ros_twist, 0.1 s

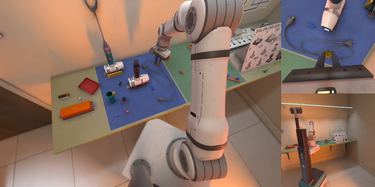R 520 334 111, -11 3 -99, 27 96 0, 22. Base. Head 28 63. Camera -20 180 739, 40 21 -89, 47 -88 0

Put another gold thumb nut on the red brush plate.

twist: {linear: {x: 0.153, y: -0.218, z: 0.036}, angular: {x: 0.07, y: 0.20, z: -0.02}}
gripper: {position: 0.000}
cmd_vel: {linear: {x: 0.000, y: 0.000}, angular: {z: 0.00}}
head: {pan: 0.00, tilt: 0.00}
